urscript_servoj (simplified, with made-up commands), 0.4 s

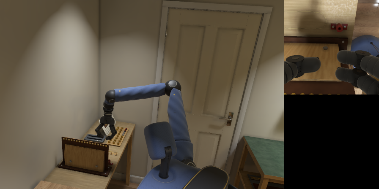R joints -40 142 46 103 -65 44 -58, 730 -263 222, -10 18 -98, -89 -46 1, 23, tips 0 -29 159, 15 17 160, -15 17 160. Torso joints 511. Base. Camera -315 643 1073, 59 -73 -33, -76 -64 7
servoj([-0.7041, 2.4754, 0.7955, 1.8035, -1.1383, 0.7656, -1.0043])
rq_move(216)
set_thumb([0.000, -0.029, 0.159])
set_index([0.015, 0.017, 0.160])
set_middle([-0.015, 0.017, 0.160])
set_torso([0.511])
set_base([0.000, 0.000, 0.0000])

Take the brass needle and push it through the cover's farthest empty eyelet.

servoj([-0.7111, 2.4859, 0.7910, 1.7985, -1.1251, 0.7701, -1.0433])
rq_move(230)
set_thumb([0.000, -0.021, 0.158])
set_base([0.000, 0.000, 0.0001])
